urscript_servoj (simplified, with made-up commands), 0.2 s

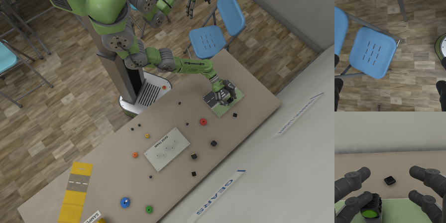R joints -35 14 28 22 79 69 1, 647 -57 93, 83 -45 -33, -48 -88 -1, 49, tips 18 -33 147, 18 33 147, -18 33 146, -18 -34 146. L joints 65 -41 51 111 71 -141 53, 261 428 213, 33 6 -94, -51 -83 -23, 126, tips 18 74 147, 18 -74 147, -18 -74 147, -18 74 147. Torso joints 780. Base. Camera 412 -576 1163, -9 28 -96, 93 36 2
right: servoj([-0.6139, 0.2505, 0.4821, 0.3857, 1.3806, 1.2014, 0.0143])
right: rq_move(155)
right: set_thumb([0.018, -0.033, 0.147])
right: set_index([0.018, 0.033, 0.147])
right: set_middle([-0.018, 0.033, 0.146])
right: set_ring([-0.018, -0.034, 0.146])
left: servoj([1.1379, -0.7129, 0.8973, 1.9389, 1.2417, -2.4556, 0.9240])
left: rq_move(0)
left: set_thumb([0.018, 0.074, 0.147])
left: set_index([0.018, -0.074, 0.147])
left: set_middle([-0.018, -0.074, 0.147])
left: set_ring([-0.018, 0.074, 0.147])
set_torso([0.780])
set_base([0.000, 0.000, 0.0000])

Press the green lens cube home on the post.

right: servoj([-0.6136, 0.1968, 0.5522, 0.4066, 1.4092, 1.2113, -0.0486])
right: rq_move(154)
right: set_middle([-0.018, 0.033, 0.147])
right: set_ring([-0.018, -0.033, 0.147])
left: servoj([1.1386, -0.7140, 0.8990, 1.9392, 1.2431, -2.4569, 0.9247])
